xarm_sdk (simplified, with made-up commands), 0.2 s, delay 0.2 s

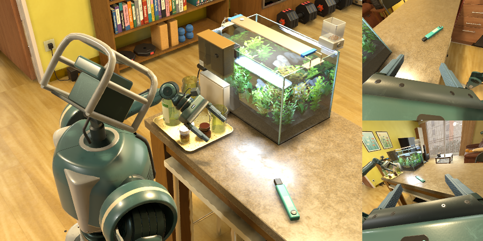R 304 -427 250, 72 69 -7, 69 -72 3, 110. L 477 243 155, 50 -67 -54, -87 -42 -27, 92. Camera -145 -1005 1207, 30 75 -59, 91 -41 -5
right.set_servo_cartesian([304.1, -426.7, 250.0, 156.2, -85.6, 67.6])
right.set_gripper_position(850)
left.set_servo_cartesian([477.3, 243.3, 154.6, -153.4, -52.6, -85.7])
left.set_gripper_position(711)

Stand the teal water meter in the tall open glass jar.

right.set_servo_cartesian([304.1, -426.8, 250.0, 156.0, -85.6, 67.9])
left.set_servo_cartesian([531.0, 165.8, 135.5, -165.0, -43.3, -89.4])
left.set_gripper_position(688)
